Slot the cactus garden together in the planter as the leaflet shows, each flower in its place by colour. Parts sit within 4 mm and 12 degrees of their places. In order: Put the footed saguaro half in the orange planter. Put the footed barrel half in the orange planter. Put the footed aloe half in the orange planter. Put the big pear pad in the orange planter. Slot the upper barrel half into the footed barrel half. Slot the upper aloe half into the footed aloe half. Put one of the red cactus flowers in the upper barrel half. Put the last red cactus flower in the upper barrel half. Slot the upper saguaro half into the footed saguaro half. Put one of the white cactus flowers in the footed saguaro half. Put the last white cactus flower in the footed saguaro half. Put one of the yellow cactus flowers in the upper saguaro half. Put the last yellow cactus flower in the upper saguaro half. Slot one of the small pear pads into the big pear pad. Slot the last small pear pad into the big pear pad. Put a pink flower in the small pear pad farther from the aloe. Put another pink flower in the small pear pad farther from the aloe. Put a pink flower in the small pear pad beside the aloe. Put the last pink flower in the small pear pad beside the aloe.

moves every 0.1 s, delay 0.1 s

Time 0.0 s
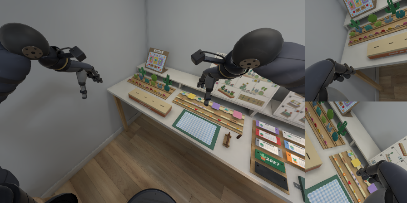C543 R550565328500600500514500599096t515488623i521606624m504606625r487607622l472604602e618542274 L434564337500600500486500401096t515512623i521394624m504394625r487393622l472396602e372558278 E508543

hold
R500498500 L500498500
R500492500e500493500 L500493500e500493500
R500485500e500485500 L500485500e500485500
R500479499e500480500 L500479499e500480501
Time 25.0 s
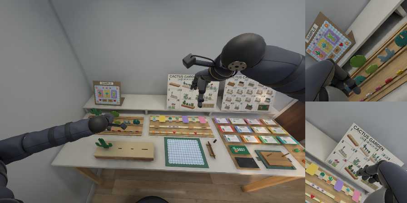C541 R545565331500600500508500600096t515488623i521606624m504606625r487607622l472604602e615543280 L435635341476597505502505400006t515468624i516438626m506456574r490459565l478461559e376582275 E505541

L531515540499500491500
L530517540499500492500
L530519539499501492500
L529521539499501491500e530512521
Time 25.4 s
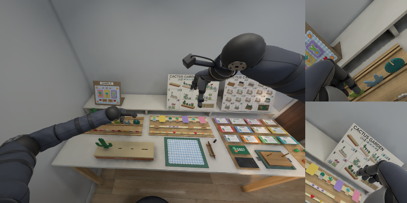C541 R545565331500600500508500600096t515488623i521606624m504606625r487607622l472604602e615543281 L449641358489599502502502400006t515468624i516438626m506456574r490460566l478461559e388589286 E505541

L526523535499500493500e530510519
L521524528500500495500
L514522518
L506519507
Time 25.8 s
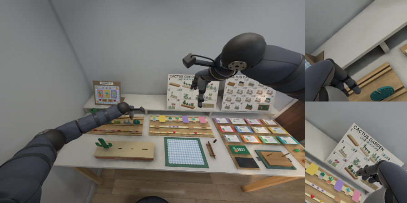C541 R545565331500600500508500600096t515488623i521606624m504606625r487607622l472604602e615543280 L461651373499600499501499400006t515468624i516438626m506456574r490460566l478461559e402594295 E505541

L501514501
hold
hold
hold
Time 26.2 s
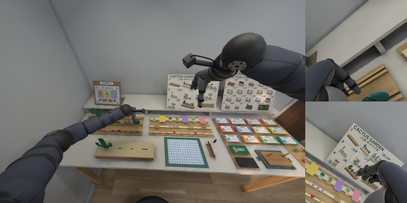C541 R545565331500600500508500600096t515488623i521606624m504606625r487607622l472604602e615543281 L463656375500600500501500400006t515468624i516438626m506456574r490460566l478461559e405596295 E505541

L500510500500500499500
L500519500
L500519499
L500514500
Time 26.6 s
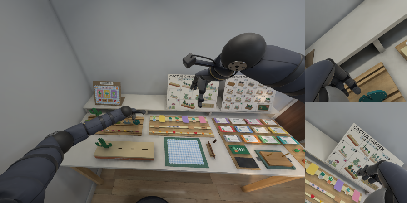C541 R545565331500600500508500600096t515488623i521606624m504606625r487607622l472604602e615543281 L463661375500600500501500400006t515468624i516438626m506456574r490460566l478461559e406598294 E505541

L500508500
hold
hold
hold
hold
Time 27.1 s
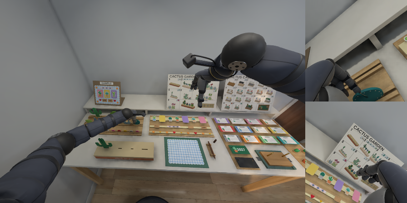C541 R545565331500600500508500600096t515488623i521606624m504606625r487607622l472604602e615543281 L463664375500600500501500400006t515468624i516438626m506456574r490460566l478461559e407600294 E505541

Lt500495500i501507500
hold
Lt500495500i501507499
Lt500495500i501507499
Lt500496500
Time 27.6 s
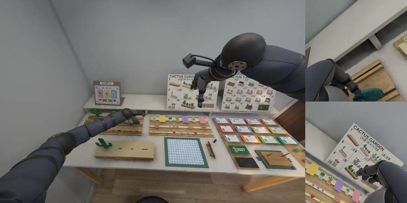C541 R545565331500600500508500600096t515488623i521606624m504606625r487607622l472604602e615543281 L463664375500600500501500400000t515463624i517445626m506456574r490460566l478461559e407600294 E505541

Lt500499499i500502499
Lt500495498i500505498m500500499r500500499l501500499
Lt501493497i501507497m500500497r500500497l501500497
L500497500t501492498
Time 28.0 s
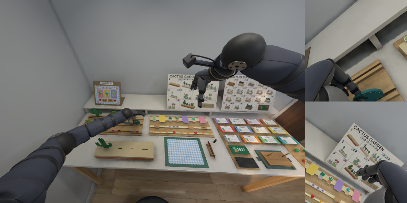C541 R545565331500600500508500600096t515488623i521606624m504606625r487607622l472604602e615543281 L463664375500600500501500400000t515462624i516447625m506456573r490460566l479461559e407600294 E505541

L500490500m500500497r500500497
L498483495m500500497r500500497l500500498
L494478485m500500497l500500498
L489477473m500500497r500500497l500499498e473489488
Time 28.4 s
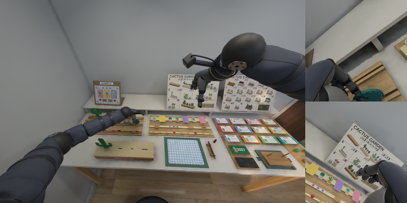C541 R545565331500600500508500600096t515488623i521606624m504606625r487607622l472604602e615543280 L462659374500600500501500400000t515461624i517447625m506456569r490460562l479461556e405598294 E505541

L485480462501499500500e467489481
L483484455502499500500m500500497r500499498l500499498e465491476
L482487453
L482489452501499500500
